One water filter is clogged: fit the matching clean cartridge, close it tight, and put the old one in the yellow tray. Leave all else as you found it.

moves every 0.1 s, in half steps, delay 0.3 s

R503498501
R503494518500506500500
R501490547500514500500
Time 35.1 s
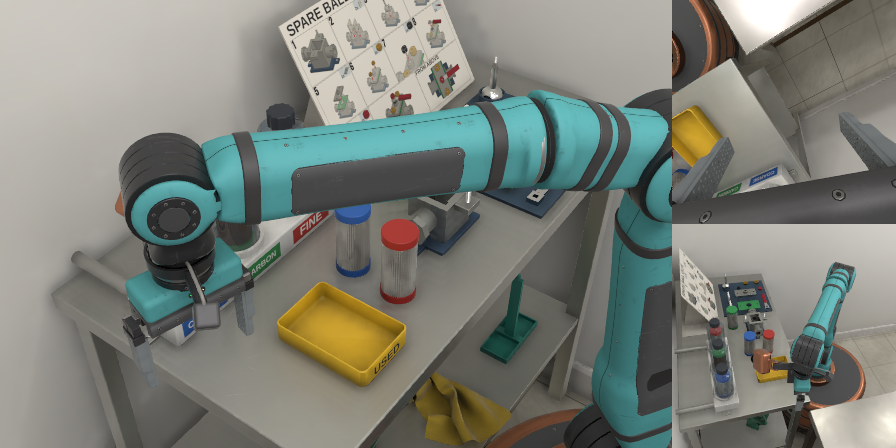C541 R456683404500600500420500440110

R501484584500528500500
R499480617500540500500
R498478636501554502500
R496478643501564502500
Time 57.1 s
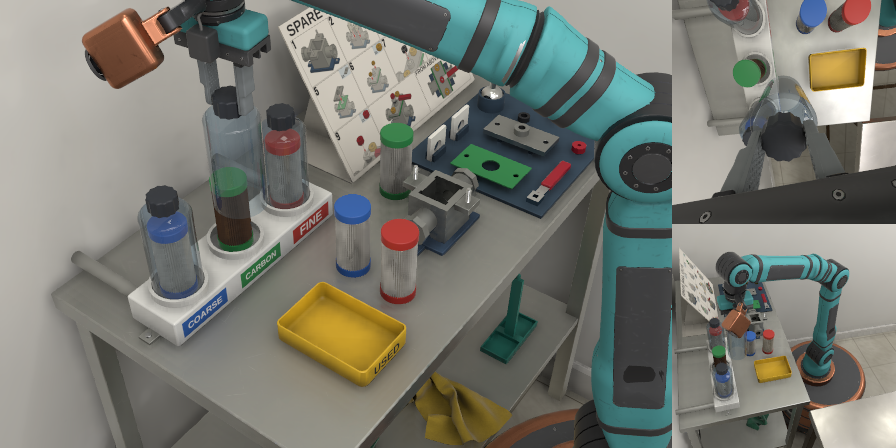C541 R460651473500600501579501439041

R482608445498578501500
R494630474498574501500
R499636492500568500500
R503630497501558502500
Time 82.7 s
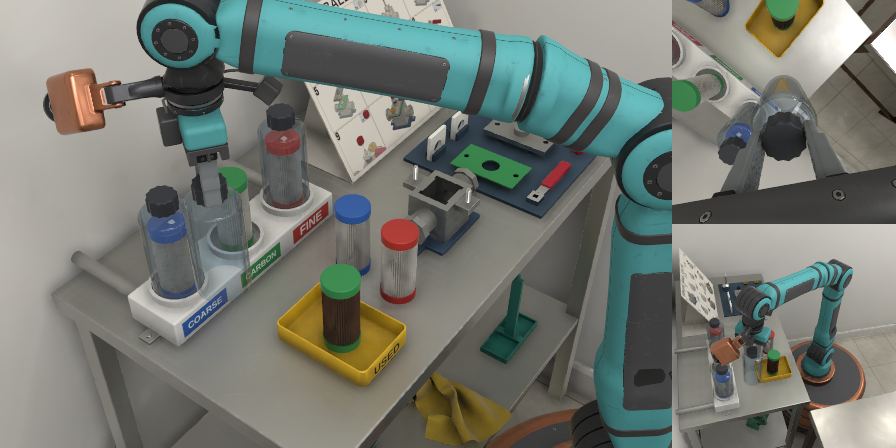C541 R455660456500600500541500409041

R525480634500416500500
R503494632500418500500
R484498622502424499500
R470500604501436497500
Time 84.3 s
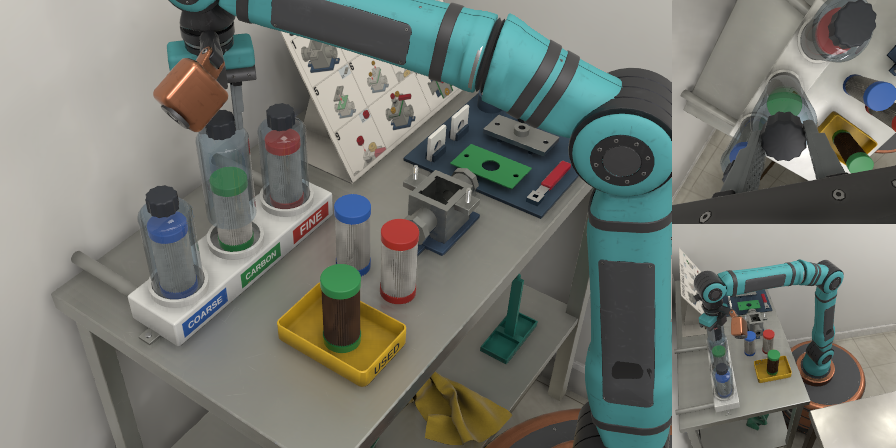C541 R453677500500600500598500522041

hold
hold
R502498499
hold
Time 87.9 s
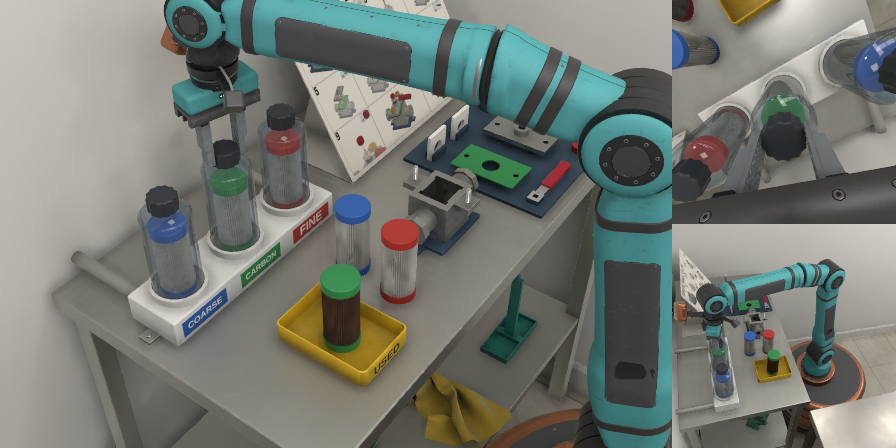C541 R453686500500600500410500457041

R504498499501636502500
R504498499501630502500
R504498499501606502500
R504498499501576502500
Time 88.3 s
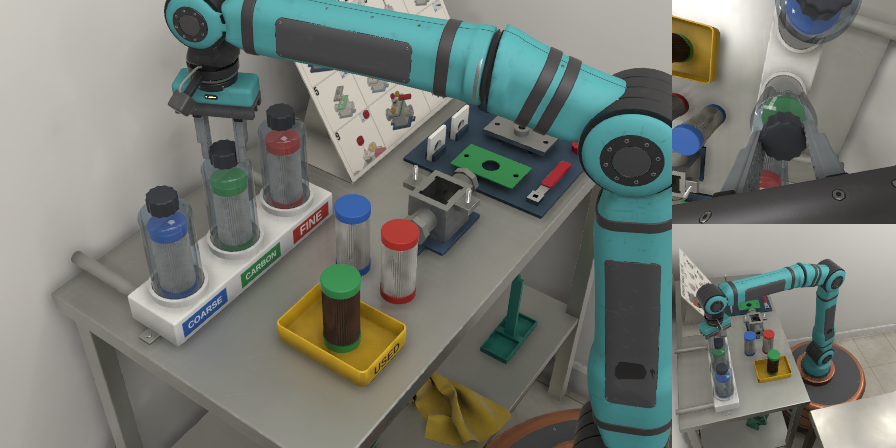C541 R453686500500600500407500537041

R504498499501544502500
R504498499501520502514
hold
hold
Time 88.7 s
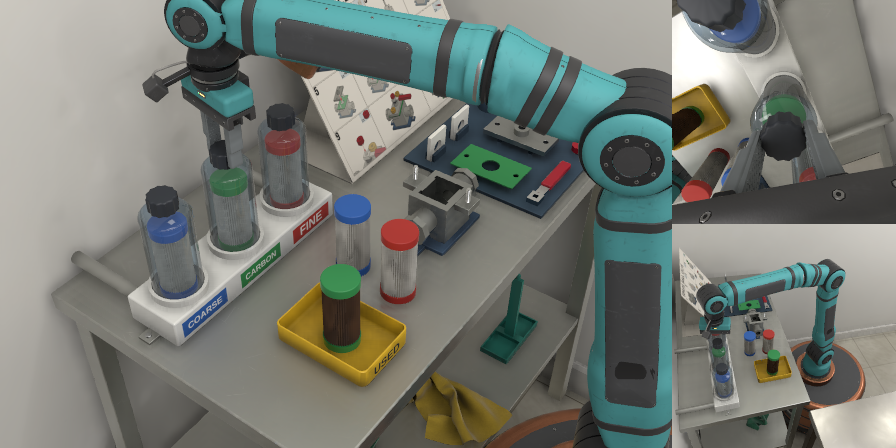C541 R453687500500600500439500579041

R502498499
R502498499500492500500
R502498499500470500500
R502496499500442500500
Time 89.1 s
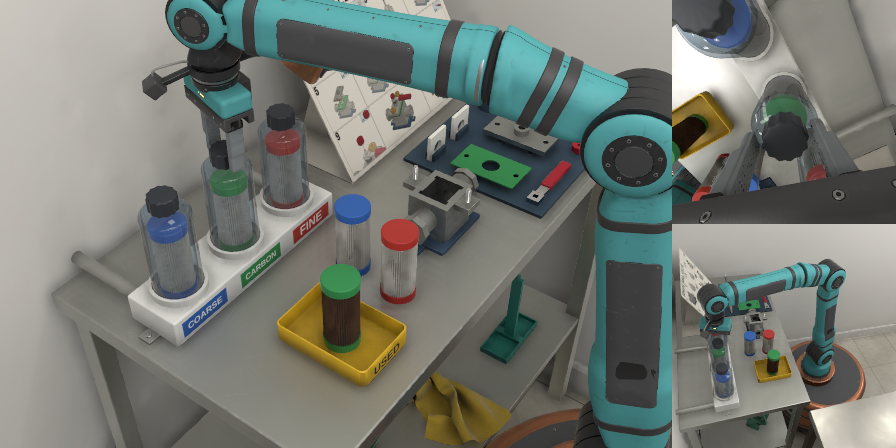C541 R453687500500600500441499581055

R502496499500408500500
R502496499500384500500
R503496501501370502500
R504496500501364502500
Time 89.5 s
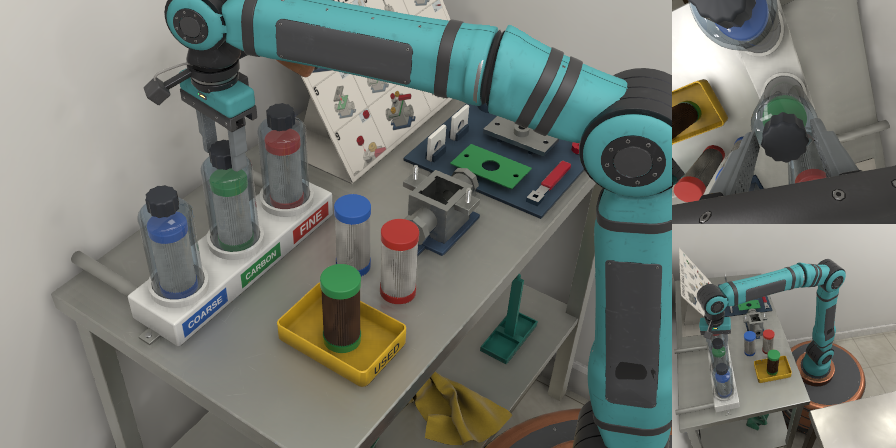C541 R453687500500600500420500560055

R504496500501364502500
R504498499501364502500
R502498499501364502500
R502498499501364502500
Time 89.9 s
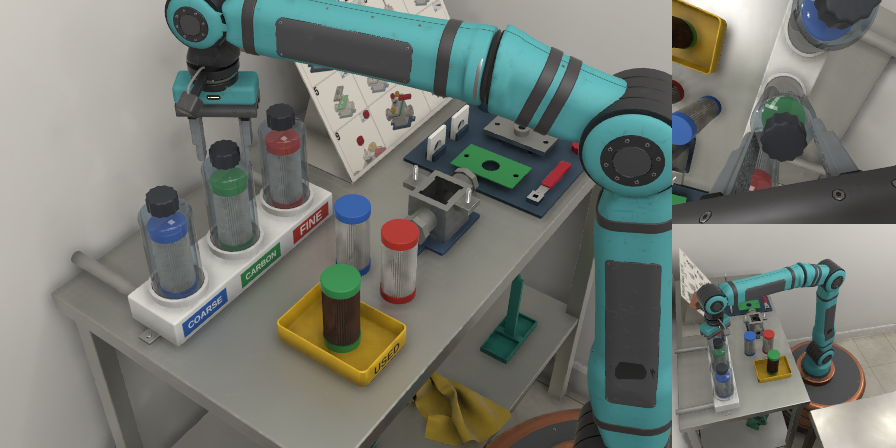C541 R453686500500600500401500484055

R502496499501364502500
R502496499501364502500
R504496499501364502500
R504496500501364502500
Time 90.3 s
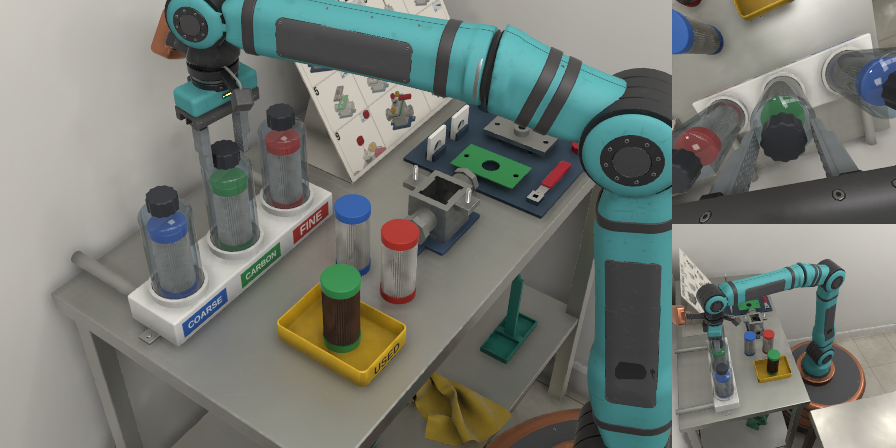C541 R453687500500600499445499416055

R504496500500364500500
R503498501500364500500
R502498499500366500500
R502498499500366500500
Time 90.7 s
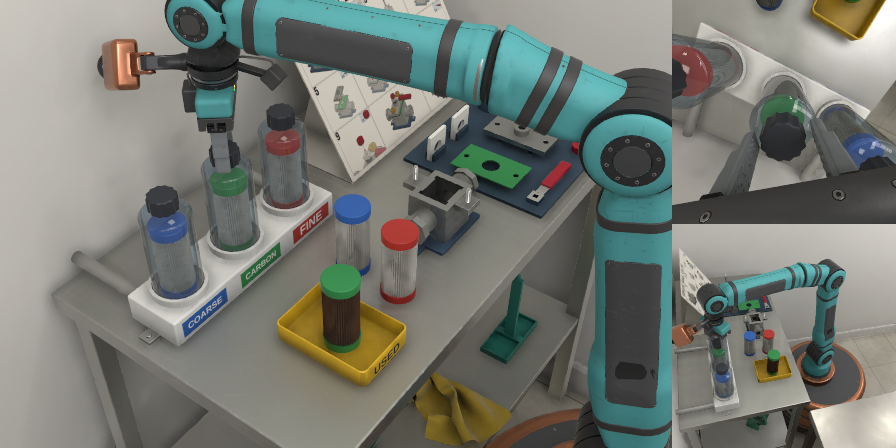C541 R453686500500600500525500403055

R504496499500364500500
R504496500500364500500
R503498501500372500500
R503498501500396500500
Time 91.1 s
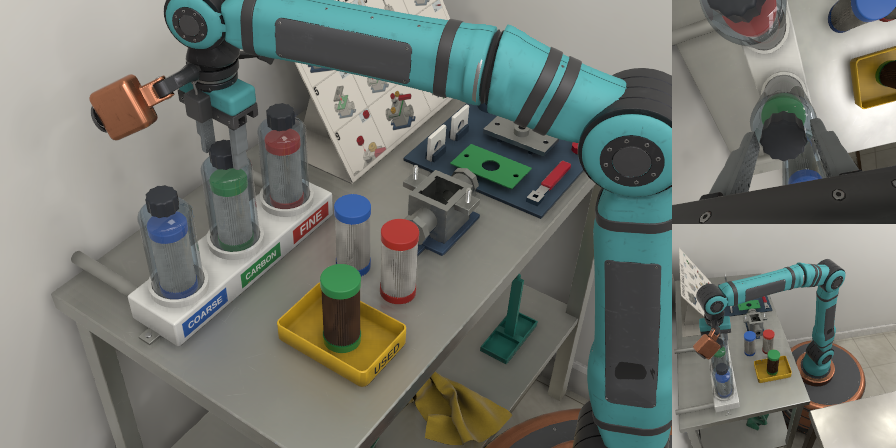C541 R453686500500600500588500452055

R502498499500426500500
R504496499500460500500
R504496499500484500460
R504496499500496500460
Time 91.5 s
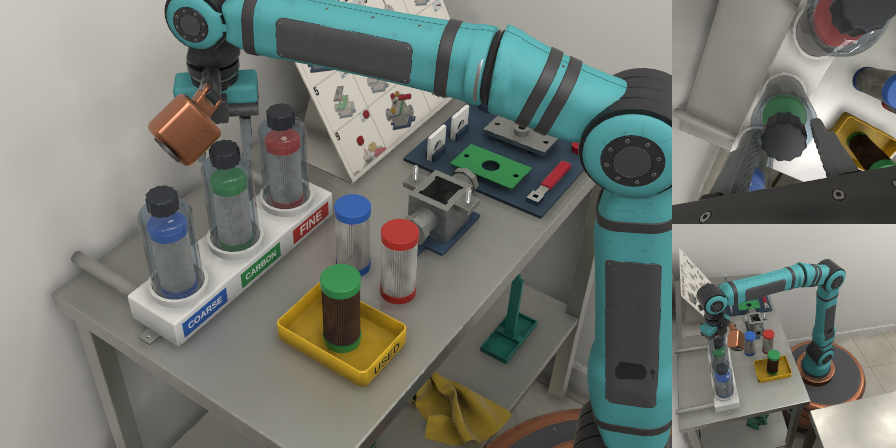C541 R453687500500600500599500517055

R502498499500500500460
R502498499500500500490
R502498499500500500490
R502498499500500500490
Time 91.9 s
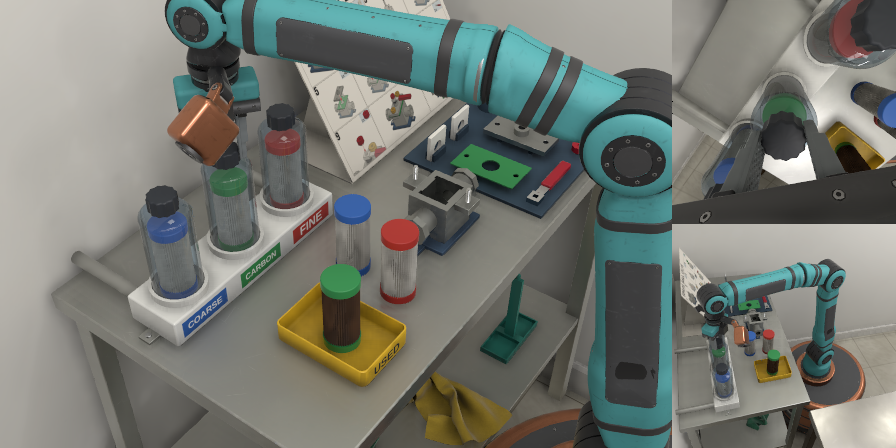C541 R453686500500600500597500524041

hold
hold
hold
hold
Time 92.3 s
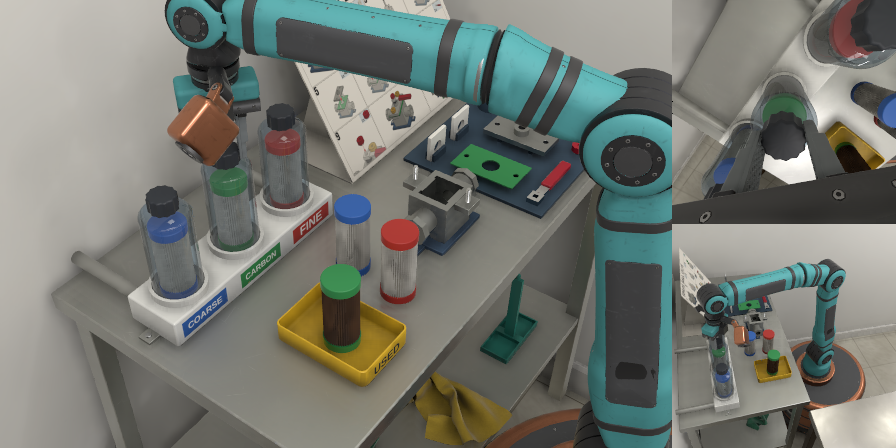C541 R453686500500600500597500524041

R502498499500528500500
R502498499500556500500
R502498499500592500500
R502498499500616500500
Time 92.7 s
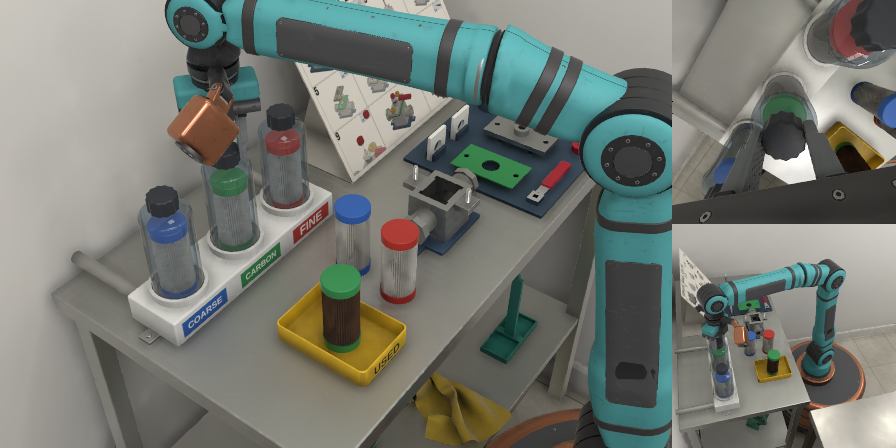C541 R453686500500600500598500521041

R502498499500630500500
R502498499498634501500
R502498499498636501500
R502498499498636501500
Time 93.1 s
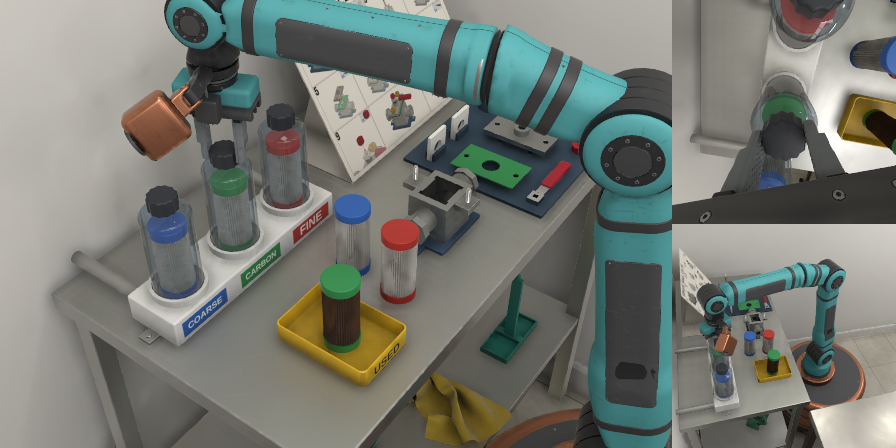C541 R453686500500600500591500459041

R502498499498636501500
R504498499498636501500
R504498499498636501500
R504498499498636501500
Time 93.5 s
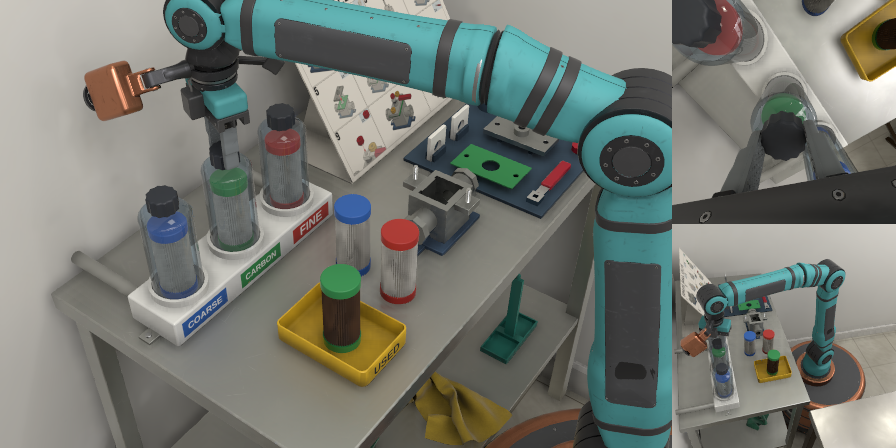C541 R453687500500600501531500405041

R504498499499636503500
R504498499499636503500
R504498499499634503500
R504498499499634503500
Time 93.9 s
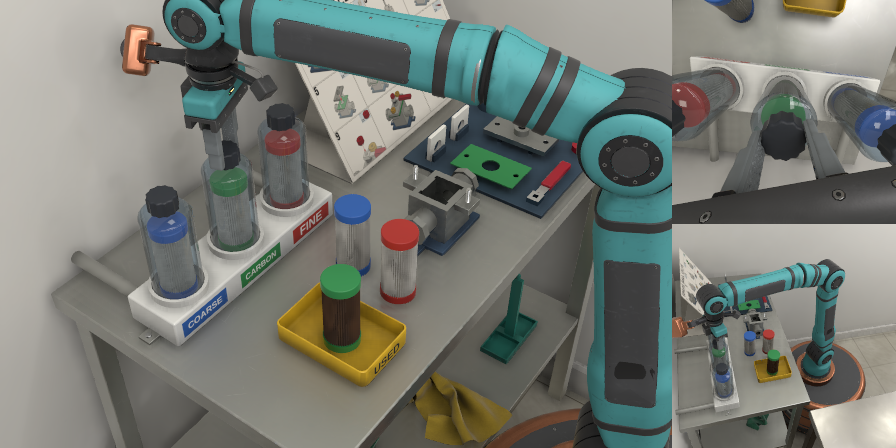C541 R453687500501600500451501413041

R504498499499636503500
R504498499499636503500
R502498499499636503500
R502498499499636503500
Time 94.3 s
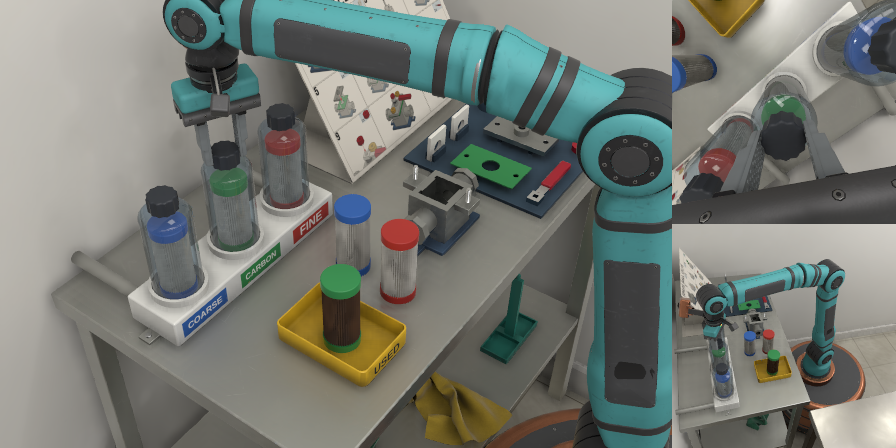C541 R453687500501600500403501476041

R502498499501630502500
R502498499501606502500
R502498499501576502500
R502498499501544502500
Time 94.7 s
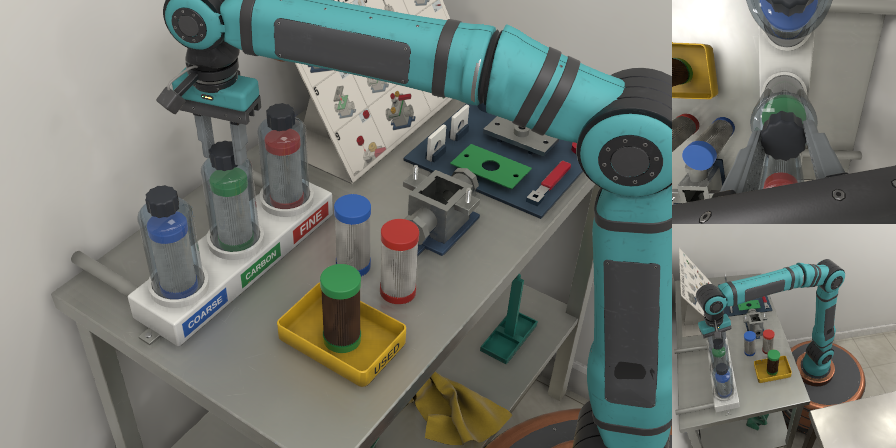C541 R453687500501600500417501555041

R502498499501520502514
hold
hold
hold
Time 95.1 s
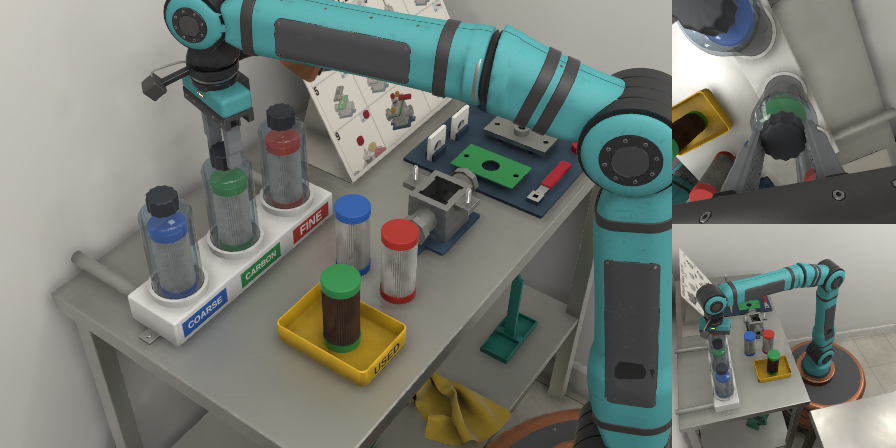C541 R453687500501600500441501580044

R504496499501494502500
R504496499500470500500
R504496499500442500500
R502498499500408500500
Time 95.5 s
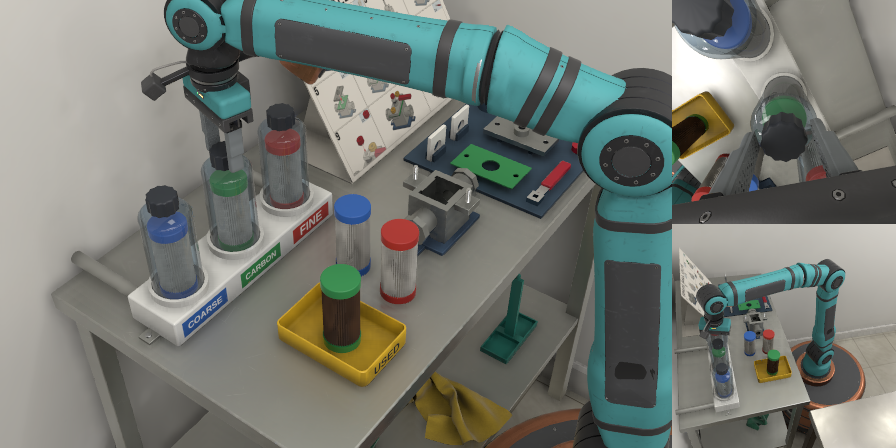C541 R453687500500600500440500580055

R502498499500384500500
R502498499501370502500
R502496499501364502500
R504496500501364502500
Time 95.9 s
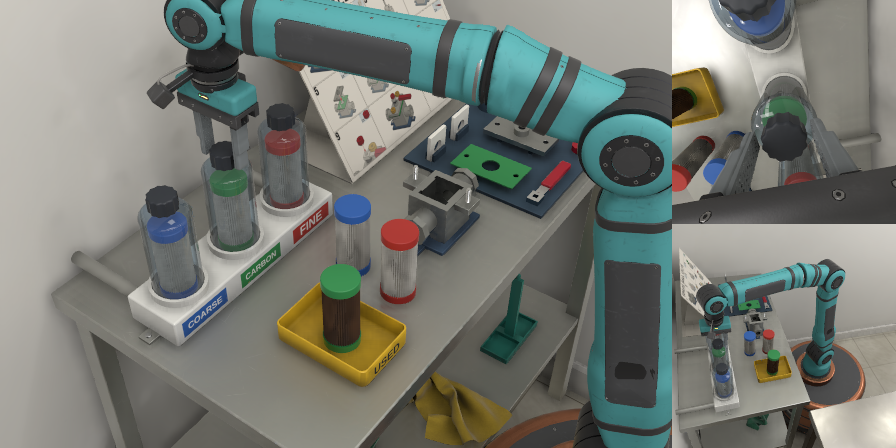C541 R453687500500600500410500544055

R504496500501364502500
R504498499501364502500
R504498499501364502500
R502498499501364502500
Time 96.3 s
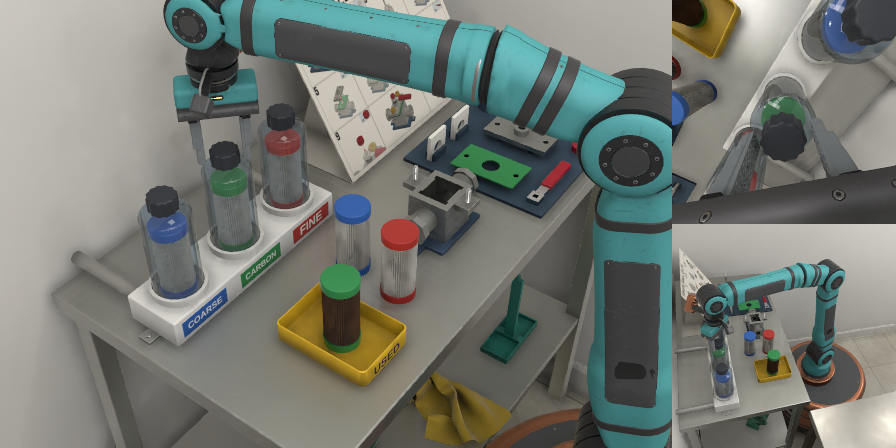C541 R453687500500600500407500464055

R502496499501364502500
R502496499500364500500
R504496500500364500500
R504498500500364500500
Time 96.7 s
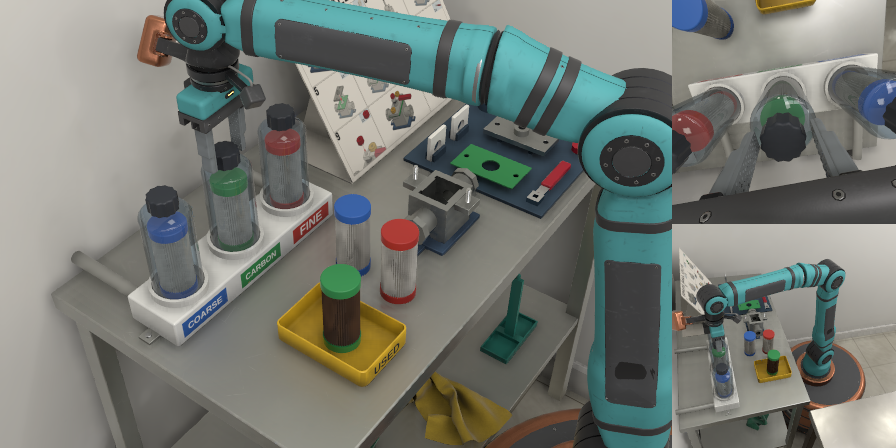C541 R453687500500600500464500407055

R504498500500364500500
R502498499500364500500
R502498499498364501500
R502498499498364501500
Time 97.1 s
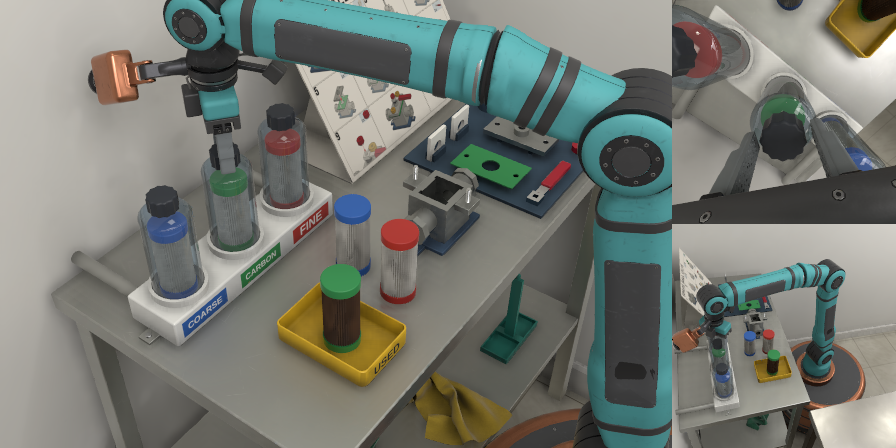C541 R453687500500600500544500410055

R504496500500366500500
R504496500500374500500
R504496499500396500500
R502498499500426500500
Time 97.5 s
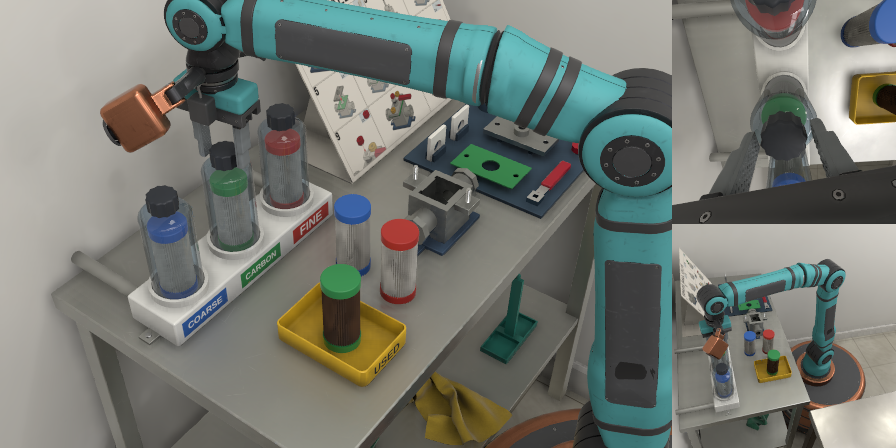C541 R453687500500600500596500472055

R502498499500460500500
R502498499499484498460
R503496501499496498460
R503496501500500500460
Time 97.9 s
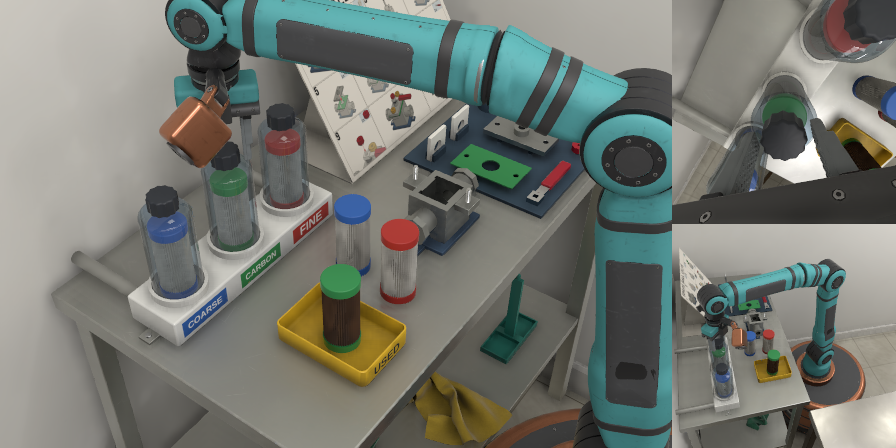C541 R453687500499600500597501522055

R502496499500500500490
R502496499500500500490
R502496499500500500490
hold
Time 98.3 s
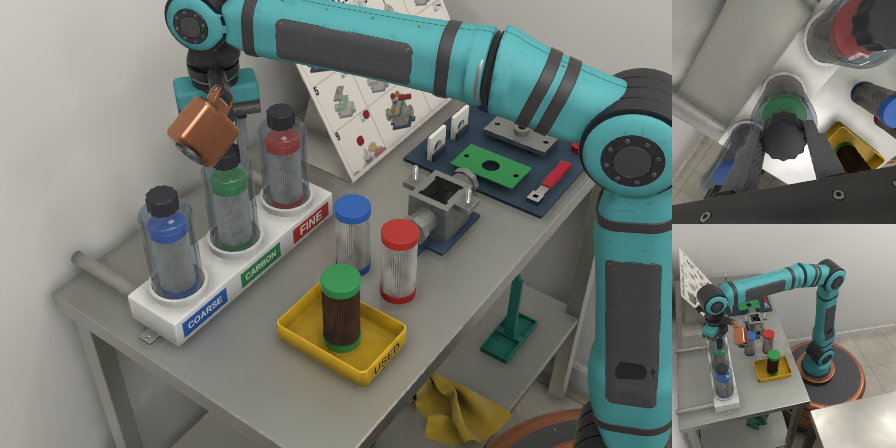C541 R453687500500600500597500524041

hold
hold
hold
R502496499500526500500
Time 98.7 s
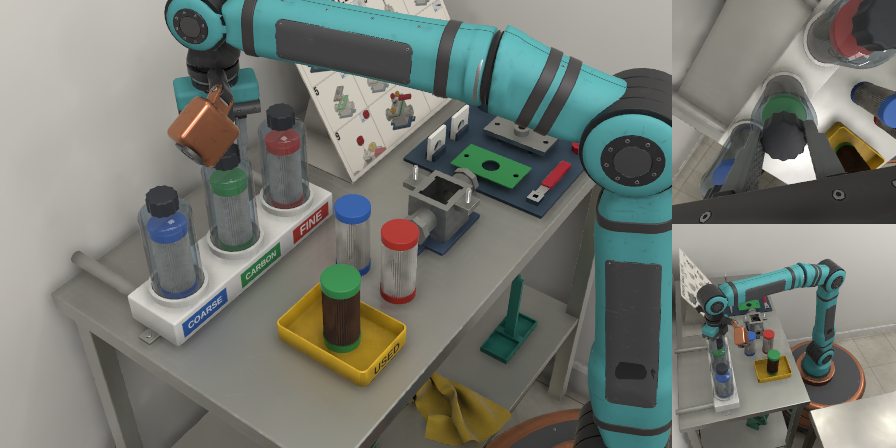C541 R453687500500600500597500524041

R502496499500554500500
R502496499500590500500
R502498499500614500500
R502498499500628500500
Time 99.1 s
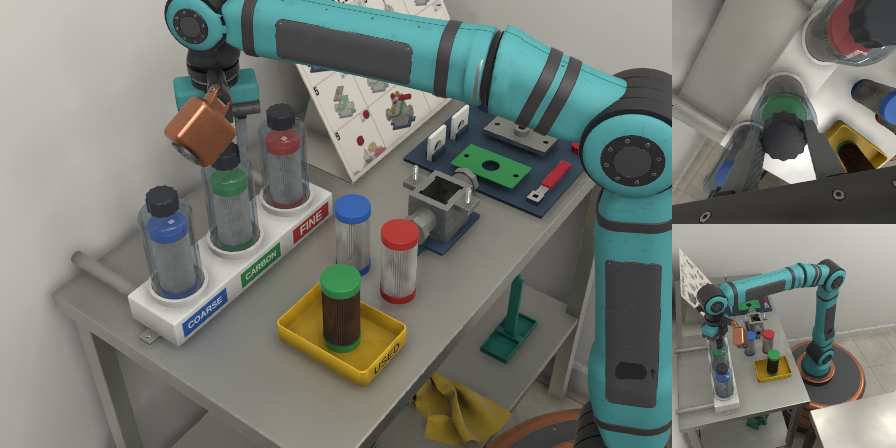C541 R453687500500600500599500512041

R502498499500634500500
R502498499500634500500
R502498499500636500500
R502498499498634501500
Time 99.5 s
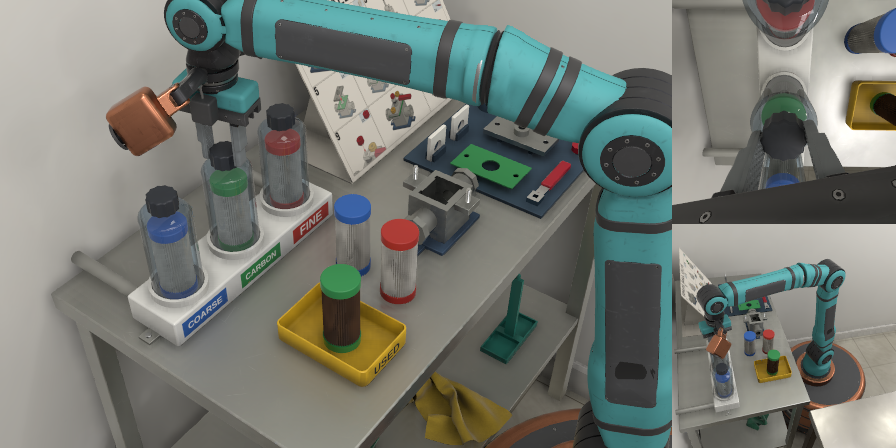C541 R453687500500600500582500442041

R502498499498634501500
R502498499498634501500
R502498499498636501500
R504498499498636501500
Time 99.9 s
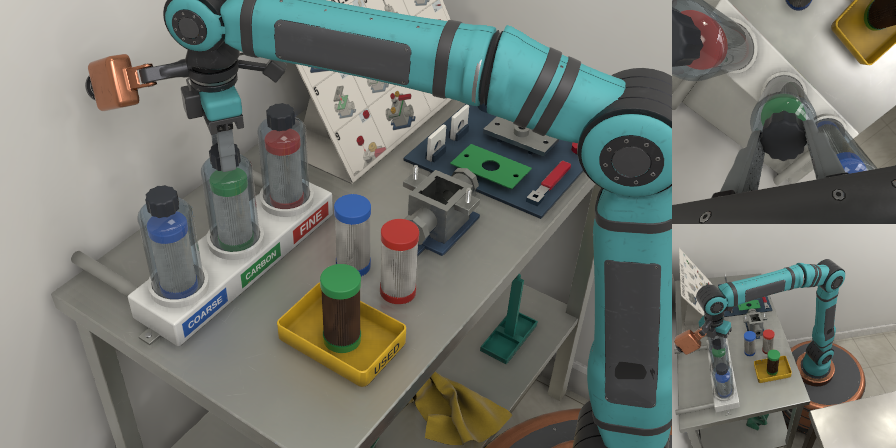C541 R452687500500600500514500401041

R504498499498636501500
R504498499498634501500
R504498499499634503500
R504498499499634503500
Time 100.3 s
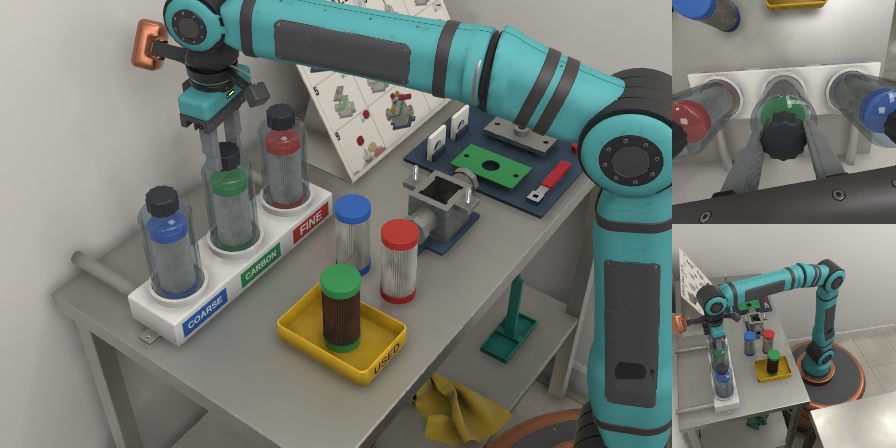C541 R453687500500600500436500423041

R504498499499632503500
R502498499501622502500
R502496499501606502500
R501496497501584502500
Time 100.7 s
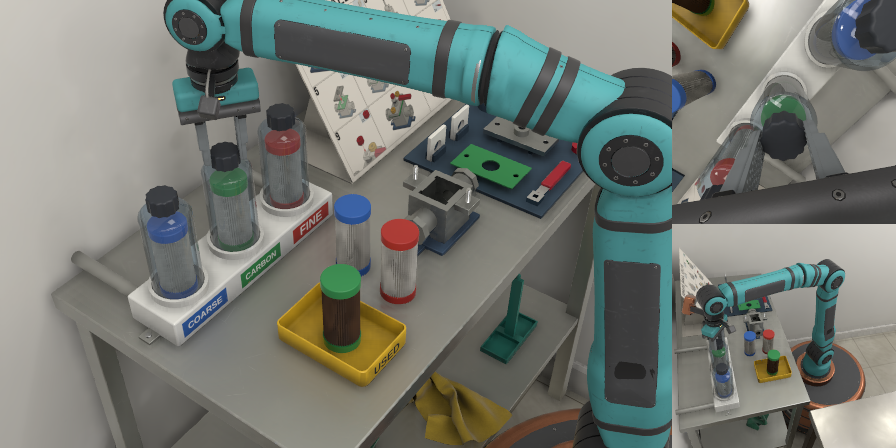C541 R453687500500600500400500493041

R501496497501562502500
R501496497501542502500
R502496499501528502500
R502496499501516502500
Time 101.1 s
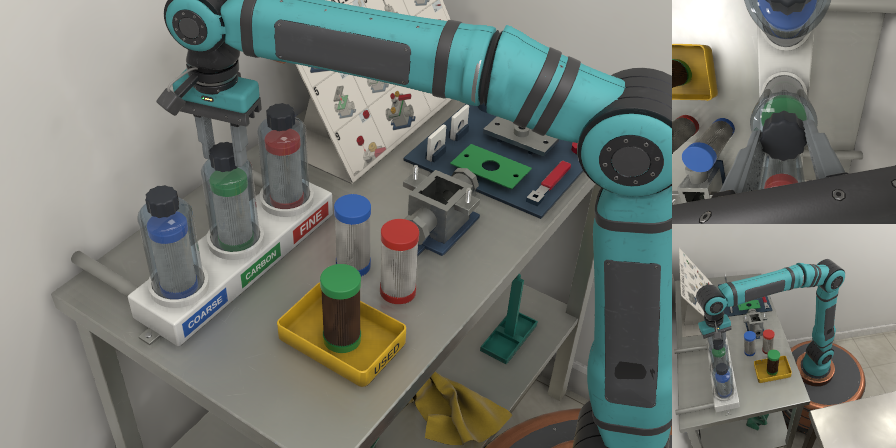C541 R453687500501600500411501546041

hold
hold
hold
R502496499501508502528
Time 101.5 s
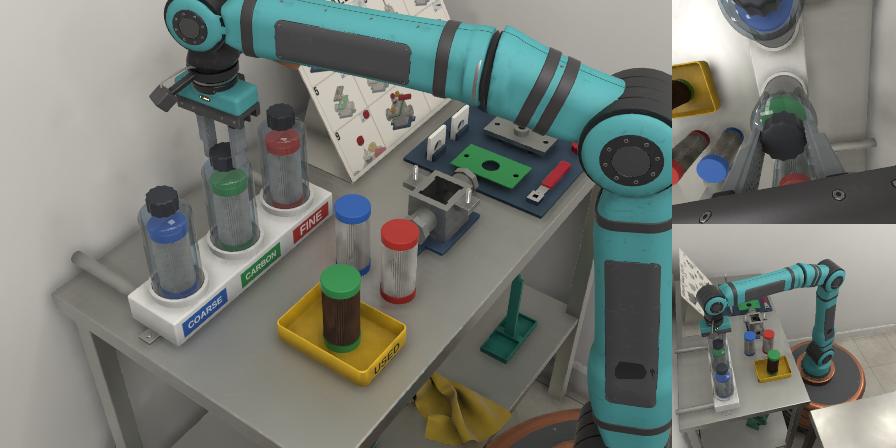C541 R453687500501600500416500554041

hold
hold
hold
hold
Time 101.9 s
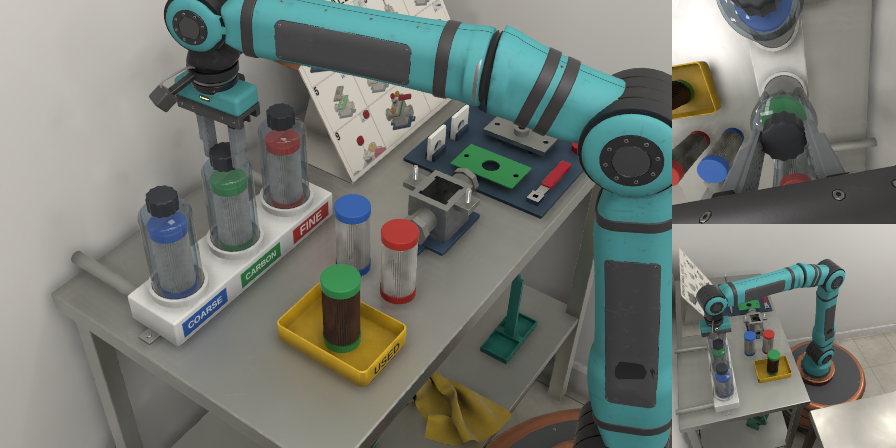C541 R453687500500600500417500556062

hold
R504482499500498500500
R504454499502494499500
R508432499507478495500
